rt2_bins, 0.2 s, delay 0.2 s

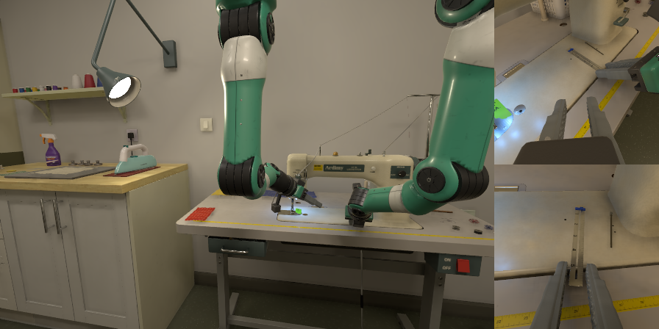R 394 -85 16, 80 -6 -59, -7 -100 0, 22. L 332 61 99, 63 -57 -53, -67 -74 0, 24. Base. Camera -492 37 365, 94 32 -15, 32 -95 -2

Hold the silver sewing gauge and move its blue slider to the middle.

0 128 128 128 128 128 128 186 128 128 128 128 128 128 179 128 128 128
